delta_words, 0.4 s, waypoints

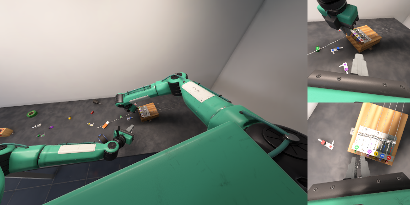R -143 697 475, 31 91 27, 75 -6 -66, 10. L -145 647 301, 31 47 83, 93 0 -36, 0. Base. Head -22 51. Camera 761, 0 78 62, 100 0 0

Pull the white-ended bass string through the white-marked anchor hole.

R right 1 up 5 near 1 tipnear 2 cw 8 tipleft 5 L right 0 B500500500
